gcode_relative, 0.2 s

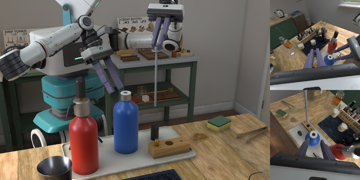R 437 -61 258, 54 13 -83, 31 -95 5, 50. L 546 43 428, 37 -68 -63, -88 -48 -1, 12. Base. Camera 1322 -760 700, -69 62 -37, 67 74 0

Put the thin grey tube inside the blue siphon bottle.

T1 G91 G1 X-13.9 Y-23.9 Z-39.1 A-5.7 B8.4 C7.0 S45.6
T2 G91 G1 X-29.5 Y-30.3 Z31.6 A-0.3 B-0.2 C-6.9 S8.7
